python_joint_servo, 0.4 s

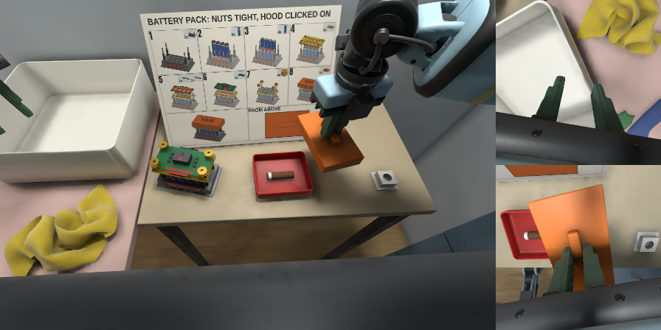R joints 111 42 -80 109 -92 97 54, 478 -185 945, 1 0 -100, 22 -97 0, 13. L joints 133 67 -95 106 -81 98 -88, 471 374 1019, 1 0 -100, -79 61 -1, 36. Torso joints 405. Base. Head -3 58. Camera 183 -4 1296, 53 -3 -84, -5 -100 0
right.servo_j([1.943, 0.737, -1.404, 1.909, -1.608, 1.688, 0.938])
right.gripper.move(0.013)
left.servo_j([2.323, 1.163, -1.653, 1.854, -1.418, 1.707, -1.531])
left.gripper.move(0.036)
torso.move(0.405)
base.move(0.000, 0.000, 0.000)
head.move(-0.051, 1.006)

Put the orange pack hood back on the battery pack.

right.servo_j([1.961, 0.446, -1.426, 1.728, -1.628, 1.687, 0.657])
right.gripper.move(0.007)
head.move(-0.050, 1.004)
